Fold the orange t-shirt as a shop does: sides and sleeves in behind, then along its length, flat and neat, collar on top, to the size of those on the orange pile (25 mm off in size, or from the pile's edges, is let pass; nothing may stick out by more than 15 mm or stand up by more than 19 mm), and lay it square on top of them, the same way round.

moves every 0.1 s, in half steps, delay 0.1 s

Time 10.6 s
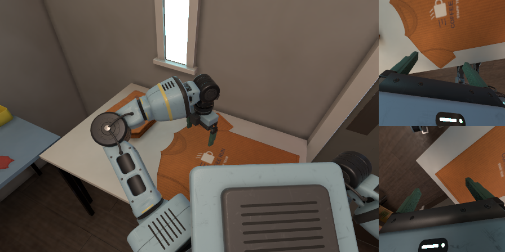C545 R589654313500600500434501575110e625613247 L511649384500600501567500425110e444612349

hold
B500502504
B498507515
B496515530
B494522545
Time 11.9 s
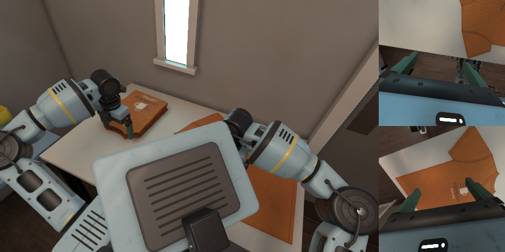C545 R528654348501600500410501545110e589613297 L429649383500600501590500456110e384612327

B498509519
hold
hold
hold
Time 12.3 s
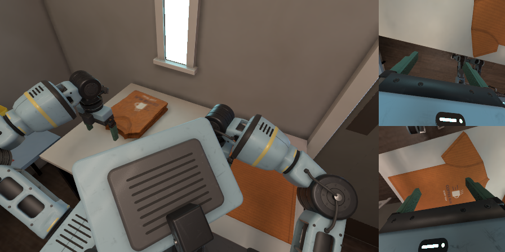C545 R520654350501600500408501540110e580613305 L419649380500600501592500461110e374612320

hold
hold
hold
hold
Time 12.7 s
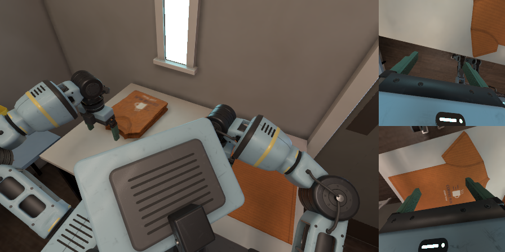C545 R520654350501600500408501540110e581613305 L420649380500600501592500461110e374612321

hold
L497500501
L494500503501498498500
L490500506502498497500
L484500507503496495500
L476500509506494494500
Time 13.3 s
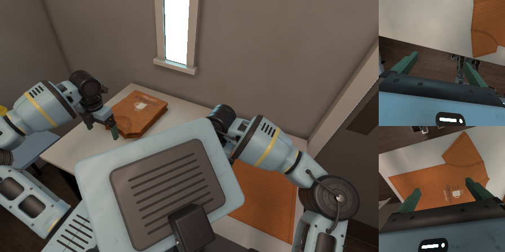C545 R520654350501600500408501540110e581613305 L418649381501600501592499462110e373613321

L470502513507494492500e483520490
L465504517506494490500e481524489
L463506520506492490500e480530491
L460510521509492489500e478538494
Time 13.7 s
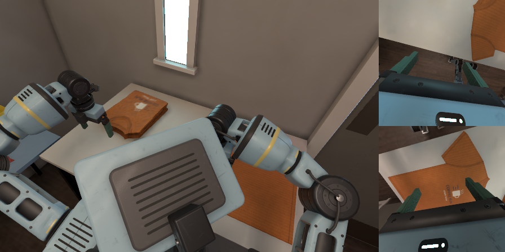C545 R520654350500600500408500540110e581613305 L412650384507600506594495466110e369618318

L459512523509492489500
L458516525508492486500
L461522528508492486500
L463526532508494486500
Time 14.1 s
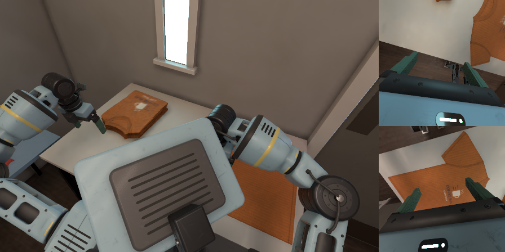C545 R520654350500600500408500540110e581613305 L403652389516598512595488471110e364628317

L469530535507496488500e487558511
L477532537507496488500e492558518
L486534540507498488500e498556524
L493534544506500490500e504554530
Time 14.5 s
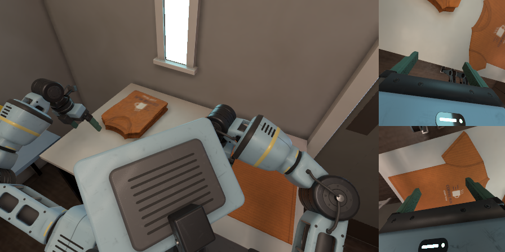C545 R520654350500600500408500540110e581613305 L396659396526595518594479474110e361640320

L503534548506502490500e507554536
L514532549507502492500e514548540
L523526552507504495500e519542543
Re500500500 L529522554506506497500e526534547
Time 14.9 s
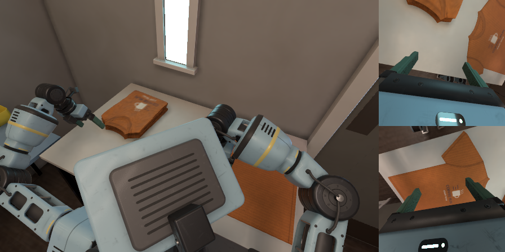C545 R520654350501600500408501540110e581613305 L397666406533592523592473472110e363652327

L538514554508508498500e529524551
L546506556509510500500e534516554
L550502554508508502500e536508550
L546494549509508505500e536500546
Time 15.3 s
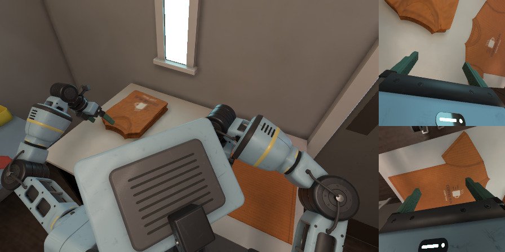C545 R520654350501600500408501540110e581613305 L404670418536590525590474465110e370658339

L544490544508506507500e535494540
L542486540507504508500e536488539
L538486535505502512500e535482536
L532484529505500512500e530478528
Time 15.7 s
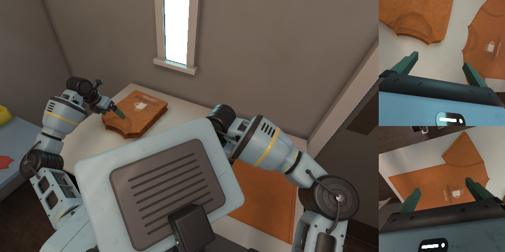C545 R520654350501600500408501540110e581613305 L414668428533590528589480459110e378657348

L526480526505500512500e531482527
L522478522505500512500e527480522
Re500500500 L520480518505498512500e524476518
L513478517505498512500e521476512
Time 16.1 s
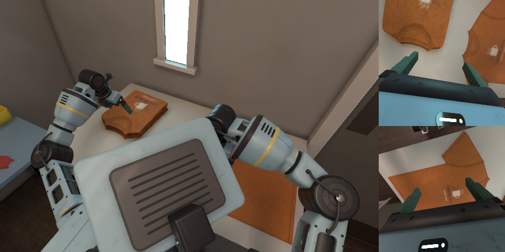C545 R520654350501600500408501540110e581613305 L420664434525592530590489458110e385652354

L513480514504498509500e520478514
L510480510503498506500e516484509
L507484508503498506500e512484507
L503488506
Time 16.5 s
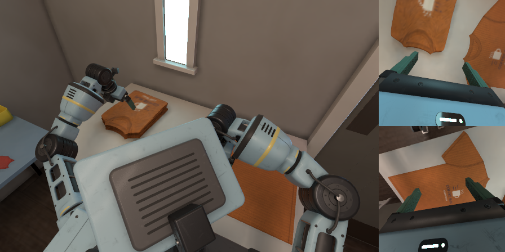C545 R520654350501600500408501540110e581613305 L423659437518593533591497460110e389647357

L502494504501500503500
L502498501
hold
hold
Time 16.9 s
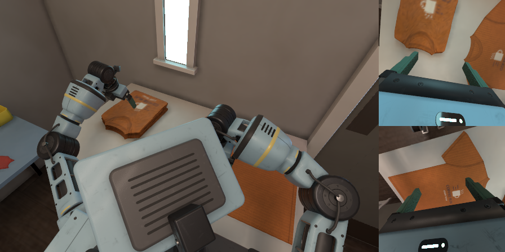C545 R520654350501600500408501540110e581613305 L424658438515593534592500460110e390646358

R513500498500504500500 L506502494500504500500
R530500496500510500496 L512502491499508502496
R540502495500514500500 L519500488500512504500
R545502493500514500497 L522500485499516506497
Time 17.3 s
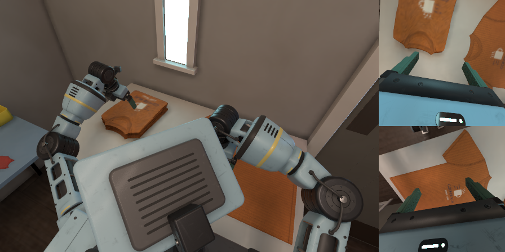C545 R523654349501600500410501543106e583613304 L425658437516593533591500458106e390646358

R552502493500516500500 L523504483497518505500
R557504493500520500496 L525506480497518505496
R562508492500522500500 L529506477497522505500
R568510490500524500495e548504468 L532508477497524505496
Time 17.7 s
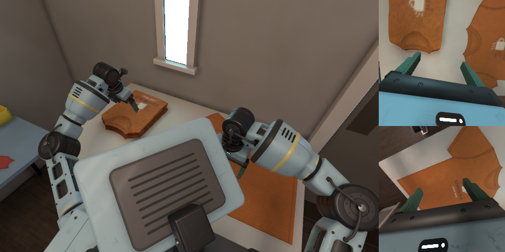C545 R534655348500600500416500555099e592614299 L430658433516594530584503446099e391646358

R574514491500526500500e549504463 L535512474496526507500
R578516492500530500495 L536516472495528509495
R579520490500532500500 L537518471495530509500
R580522488500532500496 L538520469495532509495
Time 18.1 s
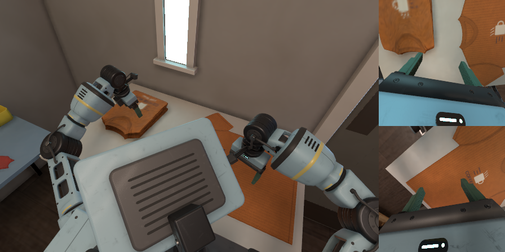C545 R550658346500600500429500570089e603616292 L437661428516596524572506431090e392647359

R579526490500532500500 L538522469495532509500e507498504
R577528491500532500495 L537526471495532509495
R575532490498532499500e536514461 L536528472496532507500
R572534490498532499495 L535532471495532509495
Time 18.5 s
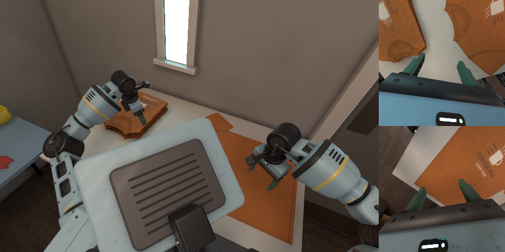C545 R567663344500600500448500586080e614621283 L446666421515597517552507415080e393648360

R569536491500532500500 L535532471495532509500
R568540490500532500495 L535534471495532509496
R565540491500532500500 L534536473495532509500
R562542492500534500495 L531538474495532509495
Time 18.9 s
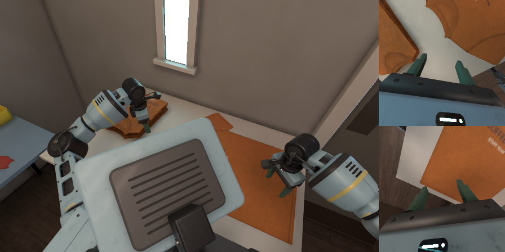C545 R583671342500600500471500596070e621625275 L454673415512599511530507405071e395650362

R561544491500534500500 L531540474496532507500
R558546491500532500495 L531542474496532507495
R555546492500532500500e518520473 L531542474495532509500
R555548492501532498496e515516474 L530544476495532509495
